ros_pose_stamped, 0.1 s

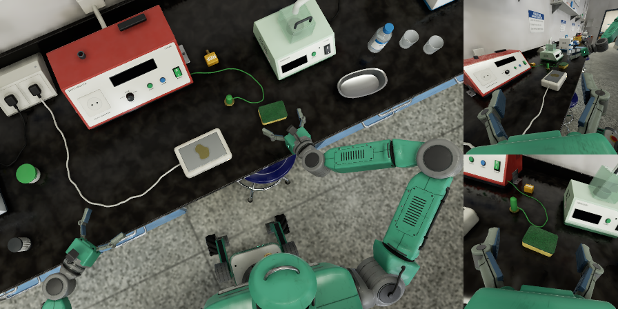R 574 -198 111, 86 21 -46, 24 -97 0, 116. L 396 414 229, 65 -76 -7, -74 -65 18, 116. Base. Camera 265 52 1389, 19 -4 -98, -28 -96 -1
right_pose: {position: {x: 0.5739, y: -0.1980, z: 0.1115}, orientation: {x: -0.849, y: -0.102, z: -0.515, w: 0.061}}
right_gripper: {position: 0.1160}
left_pose: {position: {x: 0.3961, y: 0.4136, z: 0.2292}, orientation: {x: 0.691, y: -0.241, z: 0.591, w: 0.340}}
left_gripper: {position: 0.1160}
base: {forward: 0.0000, left: 0.0000, turn_left: 0.000}

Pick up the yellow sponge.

right_pose: {position: {x: 0.6002, y: -0.1960, z: 0.0910}, orientation: {x: -0.873, y: -0.042, z: -0.485, w: 0.026}}
left_pose: {position: {x: 0.3961, y: 0.4136, z: 0.2293}, orientation: {x: 0.690, y: -0.242, z: 0.591, w: 0.340}}
